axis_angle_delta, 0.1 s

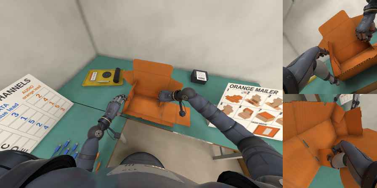R 522 -121 64, 45 -9 -89, 8 100 -6, 0, tips 20 51 118, 18 62 125, 4 55 123, -12 55 122, -28 57 109. L 433 148 103, 68 -27 -68, -66 19 -73, 96, tips 15 12 123, 19 -102 125, 4 -107 125, -13 -107 122, -27 -101 104. Base. Head 5 52. Camera 121 9 631, 62 5 -78, 8 -100 0

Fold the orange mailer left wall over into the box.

right position: -0.4 -0.2 -1.7; rotation: -0.87 0.46 -0.16 0.5; thumb: -0.1 1.7 -0.9; index: 0.2 -1.9 -0.7; middle: 0.0 -0.4 -0.2; ring: 0.0 0.0 0.0
left position: 0.1 -1.9 0.0; rotation: 0.65 0.05 0.76 4.6; thumb: 0.0 -0.1 0.0; index: 0.2 0.7 0.1; middle: 0.0 0.1 0.0; ring: 0.0 0.1 0.0; little: 0.0 -0.3 -0.2
base: 0.0 0.0 0.0
